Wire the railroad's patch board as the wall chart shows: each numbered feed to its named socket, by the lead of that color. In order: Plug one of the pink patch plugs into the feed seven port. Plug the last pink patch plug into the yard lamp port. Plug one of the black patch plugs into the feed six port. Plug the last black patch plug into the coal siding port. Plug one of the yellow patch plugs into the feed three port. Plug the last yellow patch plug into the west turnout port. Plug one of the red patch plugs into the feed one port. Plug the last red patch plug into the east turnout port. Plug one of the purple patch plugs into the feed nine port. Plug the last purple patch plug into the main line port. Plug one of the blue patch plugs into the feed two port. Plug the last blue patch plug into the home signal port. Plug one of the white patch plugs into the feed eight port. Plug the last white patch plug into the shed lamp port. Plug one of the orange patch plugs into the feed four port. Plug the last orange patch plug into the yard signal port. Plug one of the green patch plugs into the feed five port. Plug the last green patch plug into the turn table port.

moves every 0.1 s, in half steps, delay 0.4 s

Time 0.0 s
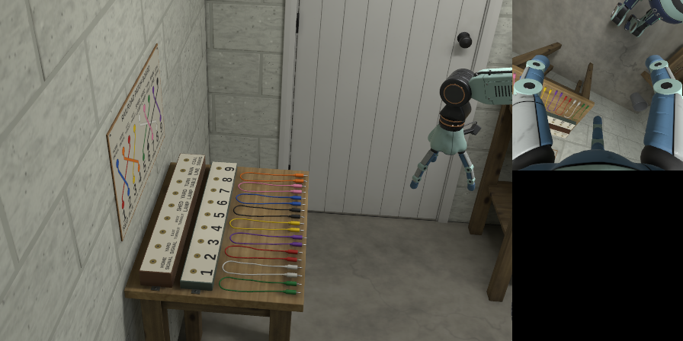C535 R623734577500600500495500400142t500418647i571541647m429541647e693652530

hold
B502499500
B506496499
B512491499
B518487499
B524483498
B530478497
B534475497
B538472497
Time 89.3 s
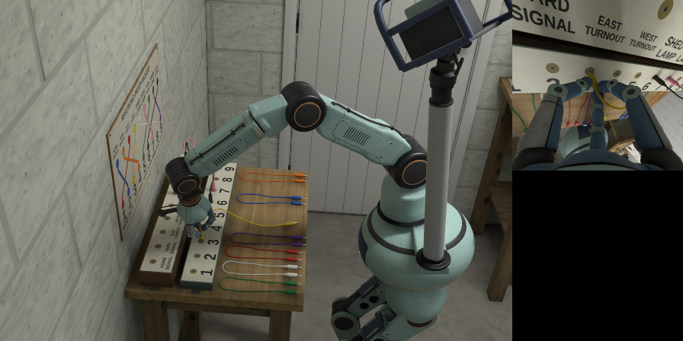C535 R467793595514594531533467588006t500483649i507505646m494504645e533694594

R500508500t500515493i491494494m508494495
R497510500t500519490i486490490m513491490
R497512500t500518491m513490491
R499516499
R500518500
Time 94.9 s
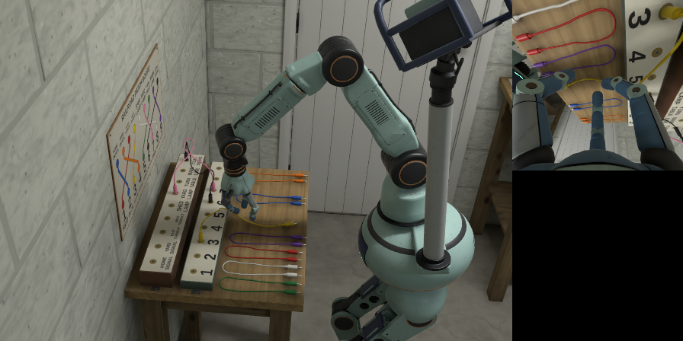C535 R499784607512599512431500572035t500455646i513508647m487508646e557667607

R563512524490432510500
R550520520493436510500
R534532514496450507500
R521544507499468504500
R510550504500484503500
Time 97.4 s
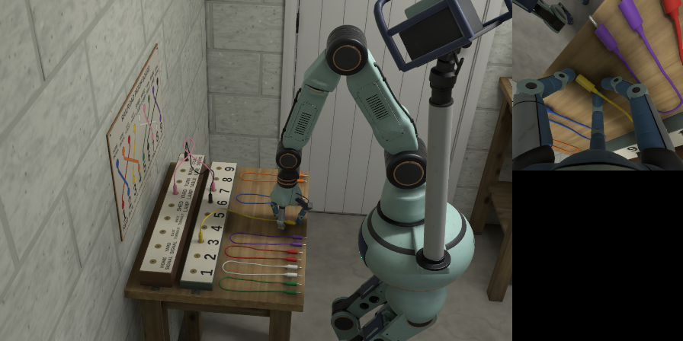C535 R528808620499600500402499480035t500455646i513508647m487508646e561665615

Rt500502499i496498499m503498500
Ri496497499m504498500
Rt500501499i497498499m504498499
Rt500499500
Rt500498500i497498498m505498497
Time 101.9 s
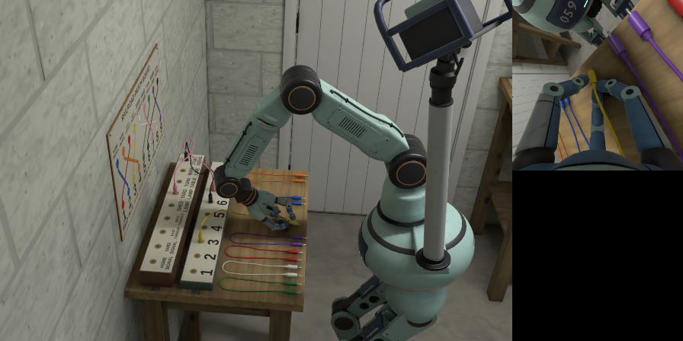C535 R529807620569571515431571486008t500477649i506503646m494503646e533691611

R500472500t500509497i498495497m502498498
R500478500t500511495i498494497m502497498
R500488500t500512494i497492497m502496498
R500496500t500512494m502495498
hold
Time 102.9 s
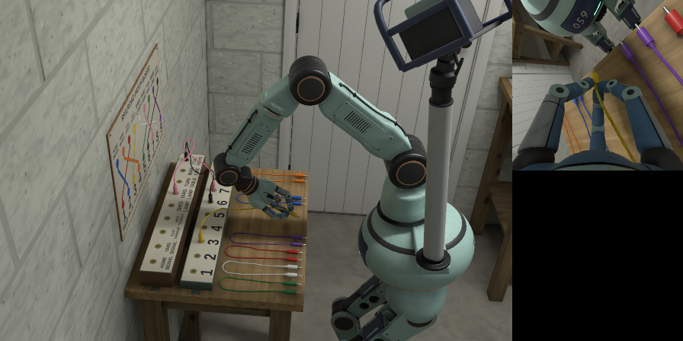C535 R529797620569571515431571486004t500485648i506505646m495504645e538684611

R479432499489492503500
R452416495475482512500
R425414494461472518500
R399426495454462525500
R384448493452454529500
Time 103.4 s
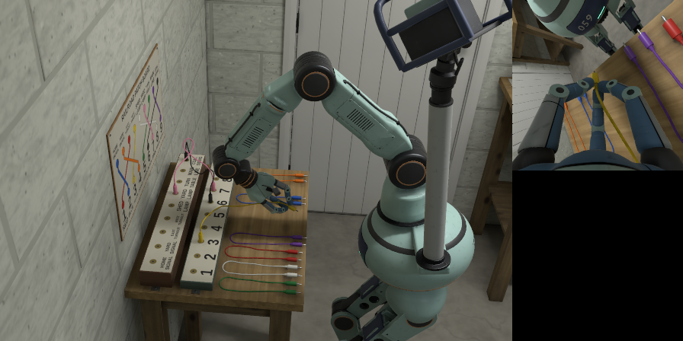C535 R527789620569571514431570483004t500485648i506505646m495504645e541681611

R380468492454450530500
R380482492458446532500
R378490494462444533500
R380494492467442532500
R380498492471440533500
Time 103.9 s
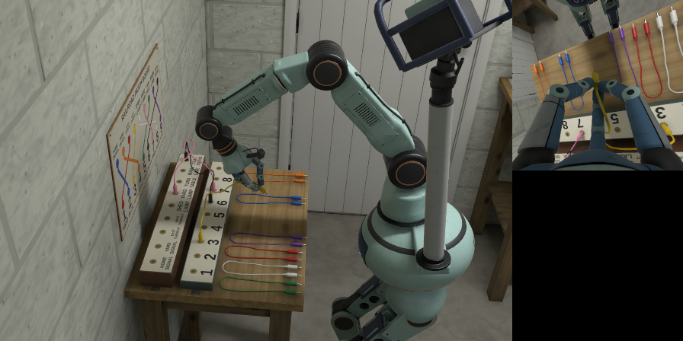C535 R503771618549587503432540439004t500485648i506505646m495504645e548674613

R380500492474440536500
R378500491477440539500
R385504492481440537500
R402514495486446534500
R425526497491458527500
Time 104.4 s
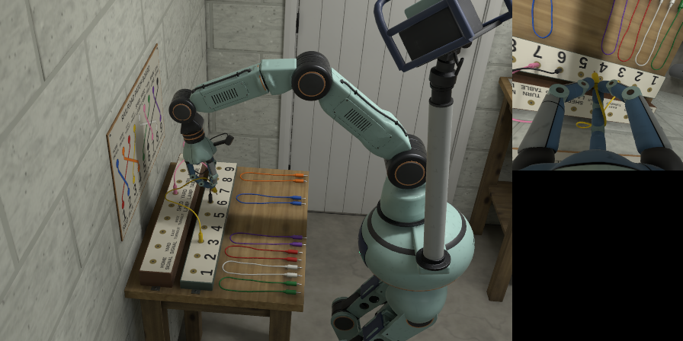C535 R470768616522597492470499404004t500485648i506505646m495504645e540683614

R458538498495474517500
R480552500497488509500
R493556499
R496552496500500503500
R496538493500498503500
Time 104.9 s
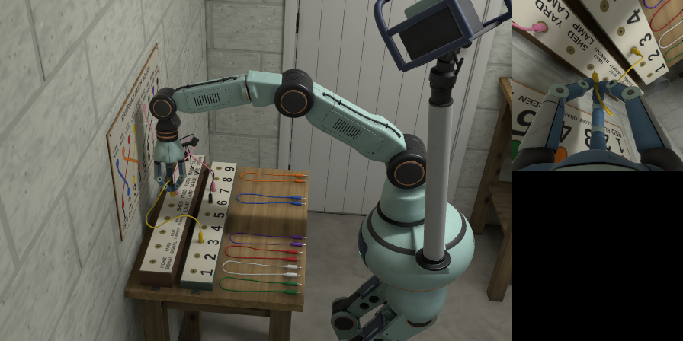C535 R444771615500599484519484403004t500485648i506505646m495504645e530696616

R496524493
R496510496
hold
hold
hold
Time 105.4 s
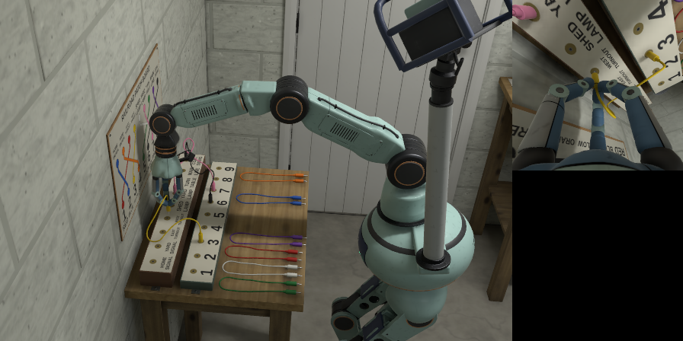C535 R442784614498599483524484404004t500485648i506505646m495504645e527701617

R499502496
R496506493
R496508493
R496508496
R497508497
R497508497
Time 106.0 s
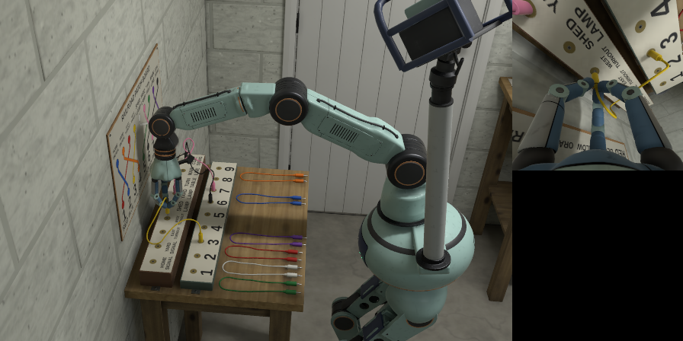C535 R441785613498599483524484404004t500485648i506505646m495504645e526702616

hold
Rt500507498m500499500
R500502500t500509497m500498500
Rt500510496m501497499
R500504500t500507497i499498500m501498500
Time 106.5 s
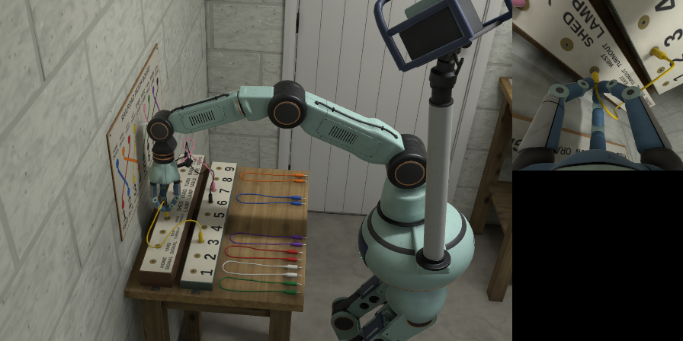C535 R440786612498599483524484404004t500485648i506505646m494504645e525704616

R500508500t500512494i493494496m507495496
R501512501t500517491i487491491m513491491
R501514501t500518491i486489490m515490489
R501516501
R501518501i487488490
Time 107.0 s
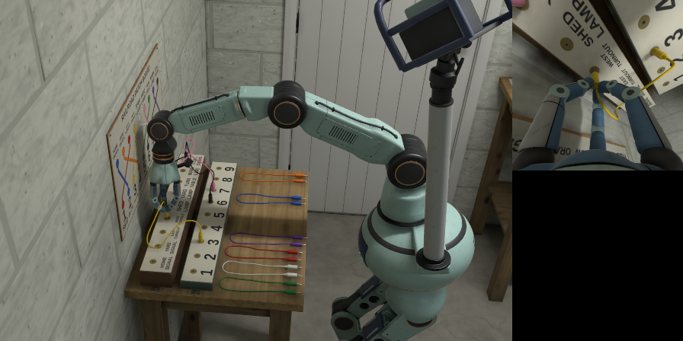C535 R440787612498599484524485404005t500485649i506506646m494505646e525704616

R500520500500500500500
R500522500
R500526500
R500530500
R499532499
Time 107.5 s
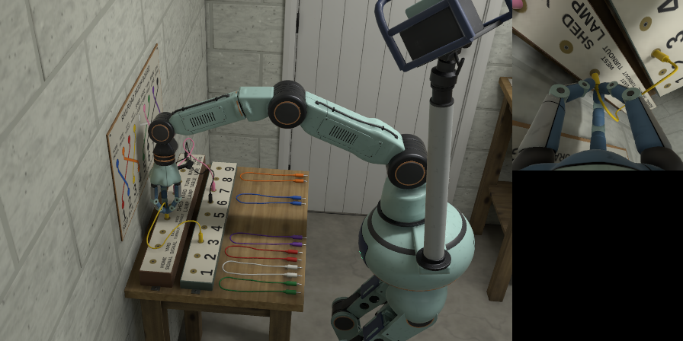C535 R440788612497599484524485404003t500487648i504507645m495505646e525704616

R497502500
hold
hold
hold
R499504499
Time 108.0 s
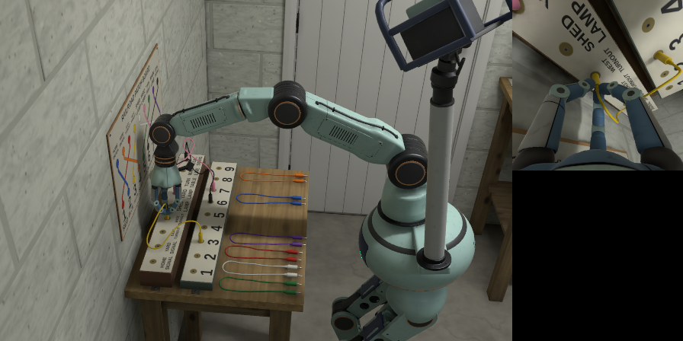C535 R441790612497599483524485404003t500487648i503507645m495505645e525705616

hold
hold
R499502499
R499498499
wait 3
Rt500496499i506498500m497502500
hold
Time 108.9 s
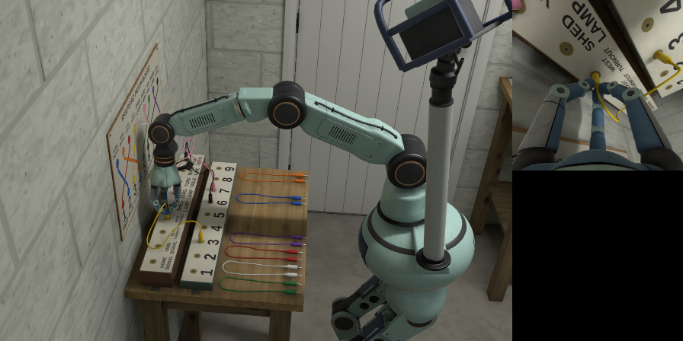C535 R440789612498599484524485404003t500487648i504507645m495504645e525705616

Rt500496499i507496500
Rt500495499i507496500m496502500
Rt500495499i507497500m496502500
Rt500495499i506500500
Rt500493500i504504501
Rt500492501i500505502m498501501
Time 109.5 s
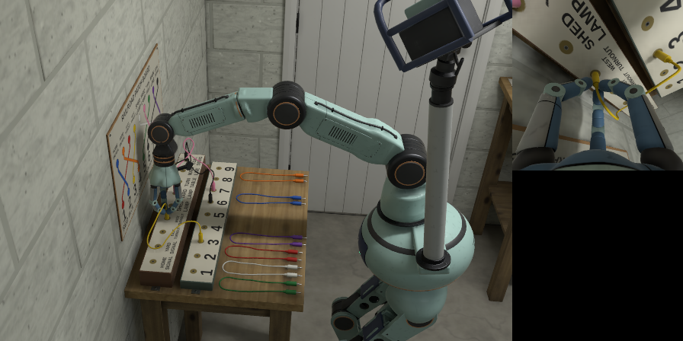C535 R440789612498599484524485404010t500482647i510505645m492506645e525705616

Rt500491501i498504501
Rt500491500
Rt500492500m499500501
Rt500491500i499500500
R500498500t500491500
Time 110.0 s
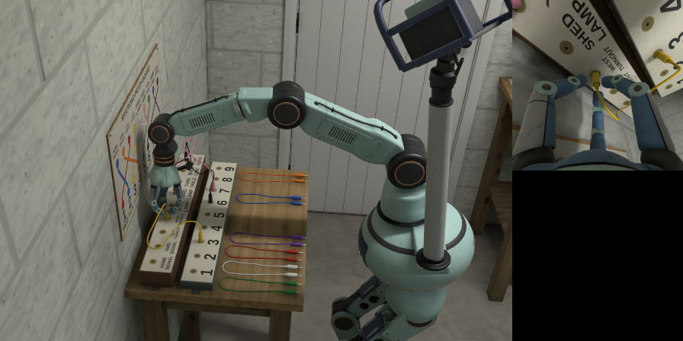C535 R440789612498599484524485404024t500472647i516507647m488508646e525705616

R500490500t500492500
R500478500
R501456499
R501434499
R500418500
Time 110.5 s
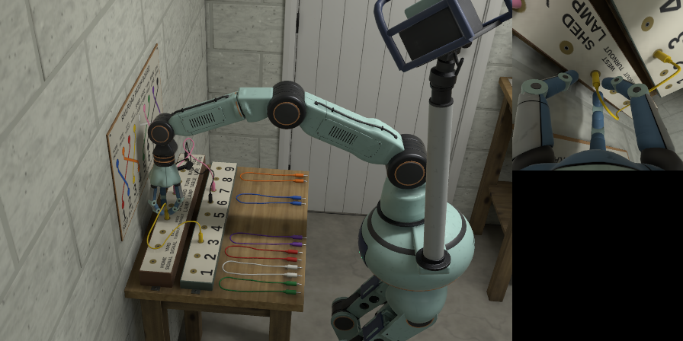C535 R440789612498599484524485404033t500458647i514508647m487508647e525705616

R503412500500502497500
R513424496501510496500
R527450490501522493500
R556480479504540487500
R582506470508556483500
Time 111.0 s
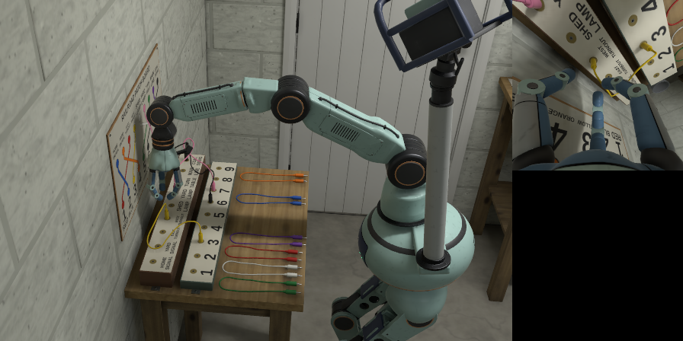C535 R440773612497599484523485404035t500455647i514508647m487508647e527700616

R600522463510566481500
R608530460511570483500
R613532461514570486500
R611532463514568488500
R613534461513570493500
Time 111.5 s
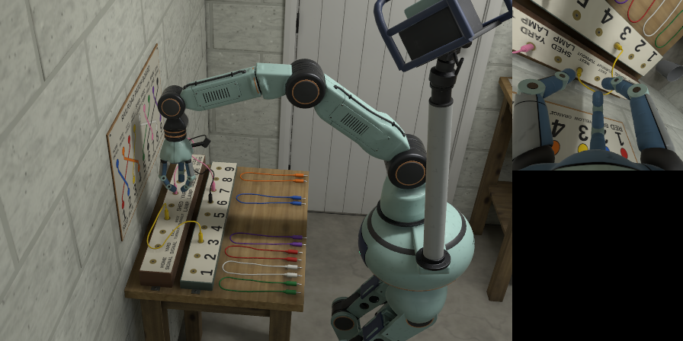C535 R454765607503599488488488401035t500455647i514508647m487508647e536687613

R611534460513568496500
R611532460510568498500
R613532461510568501500
R613532461509566503500
R614534460506566506500
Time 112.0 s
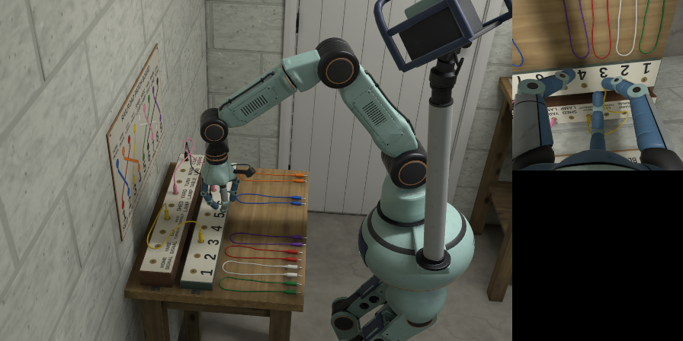C535 R485775596506600496429502429035t500455647i514508647m487508647e553670607

R604538464502562507500
R591544469499558507500
R565552476499542504500
R539558485499526501500
R518558495499514501500
